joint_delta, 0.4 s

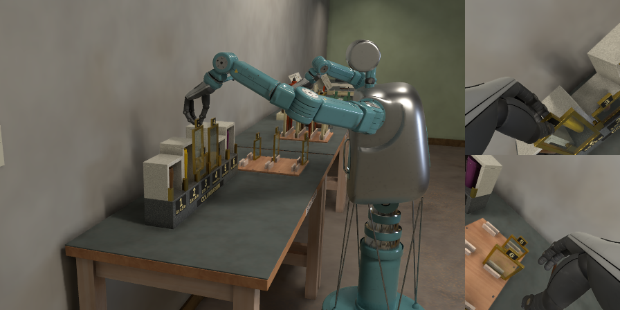R joints 145 81 -107 128 84 -82 48, 444 -336 264, 0 0 -100, 100 -1 0, 56, tips 14 11 124, 21 82 126, 4 82 126. L joints 120 56 -82 61 85 -80 4, 622 466 317, 0 0 -100, -100 1 0, 2, tips 15 -39 124, 20 -56 125, 4 -56 125. Torso joints 235. Base. Camera 2 1971 612, 30 -92 -25, -95 -32 1

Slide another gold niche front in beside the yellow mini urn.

R500500500500500500500501t500500500i500500500m500501500 L494501506499503517492498t501484494i499511495m501506497 B500500500
